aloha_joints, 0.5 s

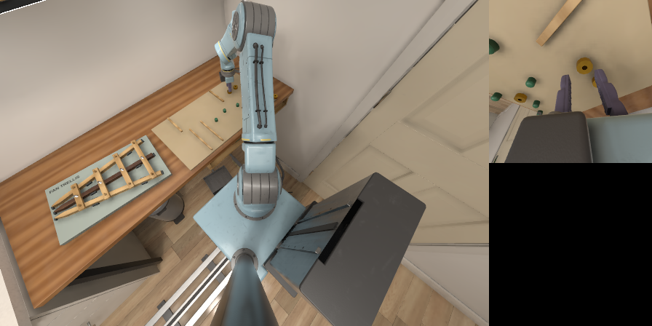R joints 45 51 18 84 -34 56 -97, 551 -339 936, 0 0 -100, 87 -49 0, 33. Torso joints 580. Base. Camera -17 140 1546, 30 -32 -90, -72 -69 0
[0.789, 0.893, 0.312, 1.460, -0.585, 0.977, -1.688, 0.46, 0.580, 0.000, 0.000, 0.000]

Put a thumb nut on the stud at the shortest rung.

[0.779, 0.966, 0.301, 1.414, -0.591, 0.946, -1.683, 0.46, 0.580, 0.000, 0.000, 0.000]
